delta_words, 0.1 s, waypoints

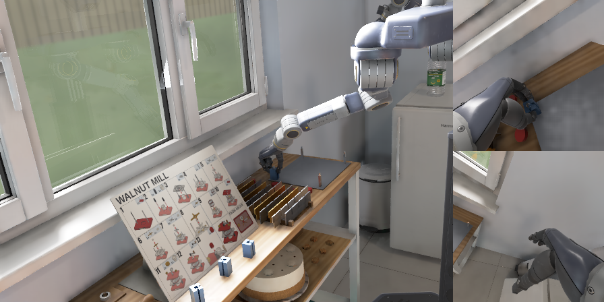R 580 284 1881, 0 100 0, -65 0 76, 96, tips 15 -12 123, 21 106 124, 4 106 125, -13 107 122, -28 104 102. L 118 662 1621, 9 99 14, 80 1 -60, 21, tips 15 -29 124, 24 -66 125, 6 -65 125, -10 -43 56, -22 -42 51. Base. Camera 706, -3 33 94, 99 10 0

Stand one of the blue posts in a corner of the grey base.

R right 0 tipaway 0 L up 1 tipaway 0 open 5t500503500i500497500m500497500r500500500l501501500 B500500500
